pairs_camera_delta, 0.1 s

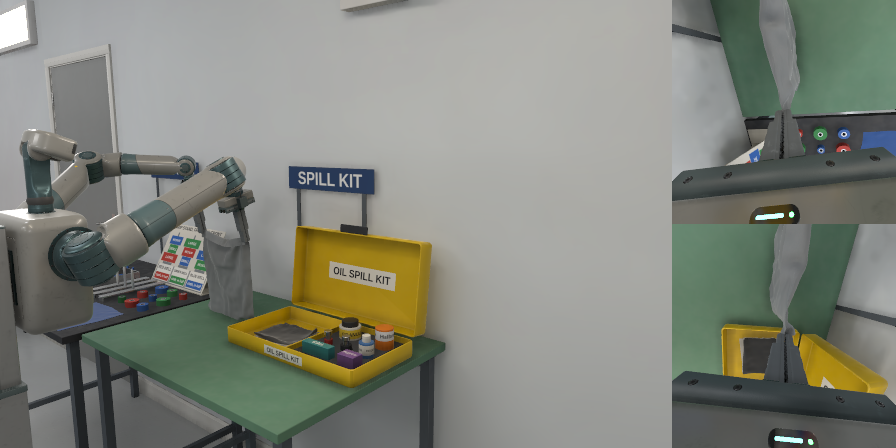R -328 51 2012, 17 93 31, 65 -35 68, 1. L -525 22 2186, 16 93 33, -64 35 -68, 2. Base. Camera 697, -1 -99 -16

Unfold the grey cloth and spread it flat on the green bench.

R: position x=-24 y=+33 z=-25 rotation rx=-0.3 ry=-0.1 rz=+0.5 grip=-1 | L: position x=-26 y=+33 z=-24 rotation rx=-0.8 ry=+0.0 rz=+0.1 grip=-2 | base forward=+0 left=+0 turn_left=+0.0
